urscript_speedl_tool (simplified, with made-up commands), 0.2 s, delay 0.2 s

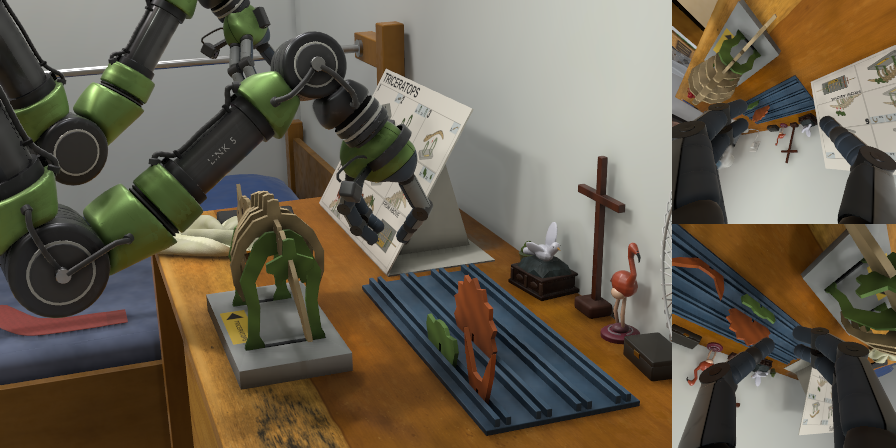R 48 391 1130, 10 93 35, -92 -5 39, 20, tips 0 -19 146, 12 18 146, -12 18 146. L -112 293 1518, 34 86 -38, 47 20 86, 80, tips 0 49 145, 12 -48 147, -12 -48 147. Base. Camera 593, -1 32 95, 100 4 0

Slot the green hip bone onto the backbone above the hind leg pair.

right: speedl(in_tool([0.000, 0.001, -0.001, 0.00, 0.00, 0.00]), a=5)
right: rq_move(213)
right: set_thumb([0.000, 0.000, 0.000])
right: set_index([0.000, 0.000, 0.000])
right: set_middle([0.000, 0.000, 0.000])
left: speedl(in_tool([0.001, -0.001, -0.001, 0.00, 0.00, 0.00]), a=5)
left: rq_move(93)
left: set_thumb([0.000, 0.000, 0.000])
left: set_index([0.000, 0.000, 0.000])
left: set_middle([0.000, 0.000, 0.000])
set_base([0.042, -0.195, 0.00])
